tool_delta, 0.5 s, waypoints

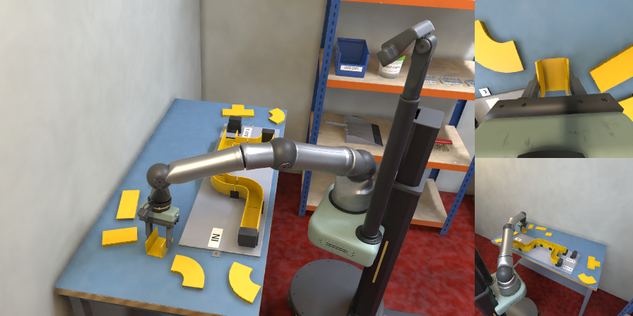R -215 947 891, -6 98 -20, -96 0 29, 53. Base. Camera 980, 2 58 82, 100 -3 0

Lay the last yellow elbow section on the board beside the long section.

R496500465500499494493 B500500500
